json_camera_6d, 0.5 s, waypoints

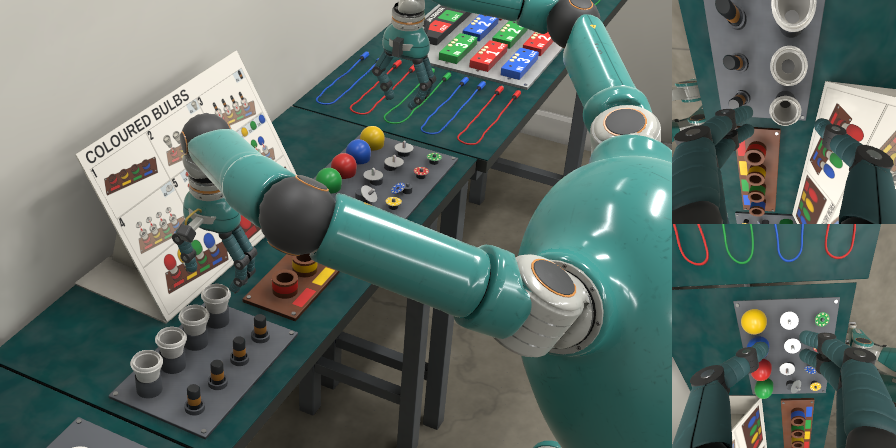R 127 -245 2135, -3 82 57, 89 28 -37, 34, tips 0 -26 145, 12 25 147, -12 25 147. L -185 72 1714, -1 82 57, -89 -27 37, 68, tips 0 43 145, 12 -42 147, -12 -42 147. Base. Camera 1143, 2 -82 -57
{"right": {"position": [0.127, -0.245, 2.135], "rotation": [0.464, -0.496, 0.734, 0.886, 0.285, -0.367], "gripper": 0.034, "thumb": [0.000, -0.026, 0.145], "index": [0.012, 0.025, 0.147], "middle": [-0.012, 0.025, 0.147]}, "left": {"position": [-0.185, 0.072, 1.714], "rotation": [-0.461, 0.498, -0.734, -0.887, -0.269, 0.375], "gripper": 0.068, "thumb": [0.000, 0.043, 0.145], "index": [0.012, -0.042, 0.147], "middle": [-0.012, -0.042, 0.147]}, "base": [0.000, 0.000, 0.000]}

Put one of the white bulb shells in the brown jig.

{"right": {"position": [0.126, -0.235, 2.143], "rotation": [0.463, -0.496, 0.734, 0.886, 0.288, -0.364], "gripper": 0.034, "thumb": [0.000, -0.026, 0.145], "index": [0.012, 0.025, 0.147], "middle": [-0.012, 0.025, 0.147]}, "left": {"position": [-0.186, 0.073, 1.715], "rotation": [-0.463, 0.499, -0.733, -0.886, -0.272, 0.375], "gripper": 0.068, "thumb": [0.000, 0.043, 0.145], "index": [0.012, -0.042, 0.147], "middle": [-0.012, -0.042, 0.147]}, "base": [0.000, 0.000, 0.000]}
